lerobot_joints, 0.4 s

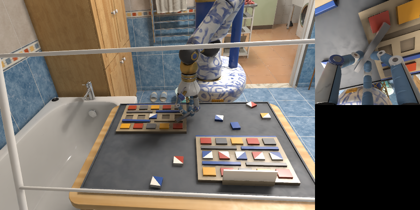R joints -36 33 -64 123 41 47 84, 420 -107 61, 2 -1 -100, -74 -67 -1, 16, tips 0 -18 147, 13 8 146, -13 8 146. Torso joints 471. Base. Camera 1231 -101 593, -84 -14 -52, -12 99 -8
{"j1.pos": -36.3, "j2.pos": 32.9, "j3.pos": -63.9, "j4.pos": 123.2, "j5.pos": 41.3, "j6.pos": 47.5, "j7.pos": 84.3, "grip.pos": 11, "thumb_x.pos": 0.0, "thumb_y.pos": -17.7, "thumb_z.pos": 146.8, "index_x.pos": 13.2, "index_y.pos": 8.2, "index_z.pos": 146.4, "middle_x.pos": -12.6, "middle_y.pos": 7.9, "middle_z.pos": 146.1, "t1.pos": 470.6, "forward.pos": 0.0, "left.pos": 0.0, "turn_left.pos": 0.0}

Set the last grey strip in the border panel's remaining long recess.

{"j1.pos": -26.3, "j2.pos": 44.2, "j3.pos": -67.1, "j4.pos": 113.9, "j5.pos": 49.3, "j6.pos": 55.5, "j7.pos": 109.7, "grip.pos": 1, "thumb_x.pos": 0.0, "thumb_y.pos": -14.0, "thumb_z.pos": 144.8, "index_x.pos": 12.0, "index_y.pos": 5.6, "index_z.pos": 145.6, "middle_x.pos": -11.5, "middle_y.pos": 5.1, "middle_z.pos": 145.1, "t1.pos": 470.6, "forward.pos": 0.0, "left.pos": -0.1, "turn_left.pos": 0.0}
